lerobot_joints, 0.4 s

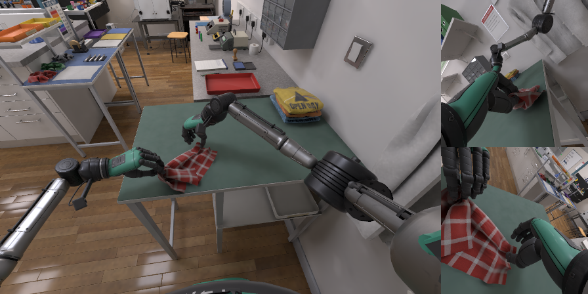R joints 52 14 -51 70 57 -62 -19, 570 14 950, 1 1 -100, 56 83 1, 34, tips 15 23 124, 21 71 125, 4 72 125, -13 72 122, -27 74 110. L joints 13 36 -16 87 116 -68 -86, 448 134 957, 14 -66 -74, -14 73 -67, 0, tips 16 -47 121, 22 -57 125, 4 -54 125, -13 -51 122, -27 -52 109. Torso joints 364. Base. Head -8 45. Camera 92 -12 1423, 68 -10 -73, -14 -99 0
{"right_j1.pos": 52.3, "right_j2.pos": 14.4, "right_j3.pos": -50.8, "right_j4.pos": 69.9, "right_j5.pos": 56.7, "right_j6.pos": -61.9, "right_j7.pos": -19.4, "right_grip.pos": 35, "right_thumb_x.pos": 15.0, "right_thumb_y.pos": 22.8, "right_thumb_z.pos": 124.2, "right_index_x.pos": 21.1, "right_index_y.pos": 71.1, "right_index_z.pos": 125.0, "right_middle_x.pos": 4.0, "right_middle_y.pos": 71.5, "right_middle_z.pos": 124.8, "right_ring_x.pos": -12.8, "right_ring_y.pos": 71.8, "right_ring_z.pos": 121.7, "right_little_x.pos": -27.4, "right_little_y.pos": 73.7, "right_little_z.pos": 109.5, "left_j1.pos": 13.4, "left_j2.pos": 35.7, "left_j3.pos": -15.9, "left_j4.pos": 86.5, "left_j5.pos": 115.9, "left_j6.pos": -68.1, "left_j7.pos": -86.4, "left_grip.pos": 0, "left_thumb_x.pos": 15.9, "left_thumb_y.pos": -47.5, "left_thumb_z.pos": 121.0, "left_index_x.pos": 22.2, "left_index_y.pos": -57.0, "left_index_z.pos": 125.5, "left_middle_x.pos": 4.0, "left_middle_y.pos": -53.9, "left_middle_z.pos": 124.6, "left_ring_x.pos": -12.8, "left_ring_y.pos": -50.7, "left_ring_z.pos": 121.9, "left_little_x.pos": -27.4, "left_little_y.pos": -52.4, "left_little_z.pos": 109.5, "t1.pos": 364.1, "forward.pos": 0.0, "left.pos": 0.0, "turn_left.pos": 0.0, "pan.pos": -8.0, "tilt.pos": 45.0}

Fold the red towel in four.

{"right_j1.pos": 54.2, "right_j2.pos": 11.0, "right_j3.pos": -51.1, "right_j4.pos": 65.0, "right_j5.pos": 56.5, "right_j6.pos": -61.2, "right_j7.pos": -20.4, "right_grip.pos": 35, "right_thumb_x.pos": 15.0, "right_thumb_y.pos": 22.7, "right_thumb_z.pos": 124.1, "right_index_x.pos": 21.0, "right_index_y.pos": 71.2, "right_index_z.pos": 125.0, "right_middle_x.pos": 4.0, "right_middle_y.pos": 71.6, "right_middle_z.pos": 124.8, "right_ring_x.pos": -12.7, "right_ring_y.pos": 71.4, "right_ring_z.pos": 121.6, "right_little_x.pos": -27.4, "right_little_y.pos": 73.9, "right_little_z.pos": 109.5, "left_j1.pos": 13.3, "left_j2.pos": 35.7, "left_j3.pos": -15.9, "left_j4.pos": 86.6, "left_j5.pos": 115.9, "left_j6.pos": -68.1, "left_j7.pos": -86.4, "left_grip.pos": 0, "left_thumb_x.pos": 18.0, "left_thumb_y.pos": -65.0, "left_thumb_z.pos": 111.9, "left_index_x.pos": 20.2, "left_index_y.pos": -42.1, "left_index_z.pos": 119.7, "left_middle_x.pos": 4.6, "left_middle_y.pos": -47.4, "left_middle_z.pos": 121.2, "left_ring_x.pos": -12.8, "left_ring_y.pos": -50.6, "left_ring_z.pos": 122.0, "left_little_x.pos": -27.4, "left_little_y.pos": -52.4, "left_little_z.pos": 109.5, "t1.pos": 364.1, "forward.pos": 0.1, "left.pos": 0.0, "turn_left.pos": 0.0, "pan.pos": -8.0, "tilt.pos": 45.0}
